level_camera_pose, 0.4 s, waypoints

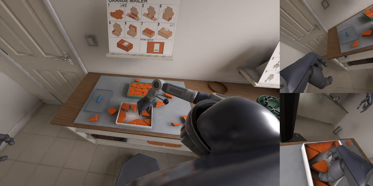R 33 607 327, 2 100 2, -82 3 -57, 34, tips 15 13 124, 15 80 125, 6 44 74, -10 40 65, -22 40 58. L -498 405 59, 0 100 0, 30 0 -95, 21, tips 15 -22 124, 15 -72 125, 6 -43 74, -10 -40 66, -21 -39 59. Base. Head -27 50. Camera 669, 0 77 64, 100 0 0
R508652332502600502418503443034t500500500i500500500m500500500r500500500l500500500 L376601265500600500530500405021t500500500i500500500m500500500r500500500l500500500 B500500500 E500500

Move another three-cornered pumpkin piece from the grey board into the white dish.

R511649330521597515421526445033m500500499r500500499l500500501 L375601265500600500530500405022i500501500l500499500 B500500501
